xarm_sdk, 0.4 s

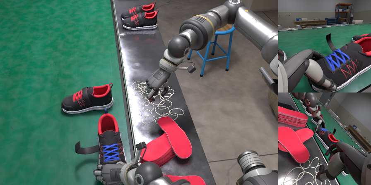R 614 -284 101, -1 6 -100, 87 50 2, 20, tips 14 17 90, 14 62 92, 5 37 62, -8 34 55, -18 33 50. L 800 -75 25, 0 -62 -79, -100 0 0, 75, tips 13 5 105, 17 -82 106, 4 -83 106, -10 -86 103, -22 -80 90. Camera 773 378 788, -10 -71 -70, -99 14 0
right.set_servo_cartesian([613.7, -284.3, 100.7, 178.7, -3.0, 119.8])
right.set_gripper_position(212)
right.move_thumb(14.1, 16.7, 90.4)
right.move_index(14.1, 61.9, 91.6)
right.move_middle(5.1, 36.9, 62.3)
right.move_ring(-8.3, 33.6, 55.3)
right.move_little(-18.0, 32.6, 49.9)
left.set_servo_cartesian([800.3, -74.7, 24.8, -179.6, -38.2, -90.3])
left.set_gripper_position(794)
left.move_thumb(12.7, 5.4, 104.5)
left.move_index(17.5, -81.9, 105.7)
left.move_middle(3.6, -83.0, 105.8)
left.move_ring(-10.4, -86.3, 102.9)
left.move_little(-22.0, -80.2, 89.6)

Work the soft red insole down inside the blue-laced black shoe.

right.set_servo_cartesian([608.0, -279.4, 82.9, 168.7, -3.6, 145.1])
right.set_gripper_position(210)
right.move_thumb(14.1, 16.5, 90.4)
right.move_index(14.1, 62.0, 91.5)
right.move_middle(5.1, 36.9, 62.4)
right.move_ring(-8.3, 33.6, 55.4)
right.move_little(-17.9, 32.5, 49.6)
left.set_servo_cartesian([800.7, -74.5, 23.9, -179.8, -38.2, -90.1])
left.set_gripper_position(640)
left.move_thumb(12.7, -35.6, 102.5)
left.move_index(16.7, -61.1, 106.7)
left.move_middle(3.3, -72.1, 105.8)
left.move_ring(-9.7, -81.1, 103.9)
left.move_little(-21.9, -78.6, 90.5)
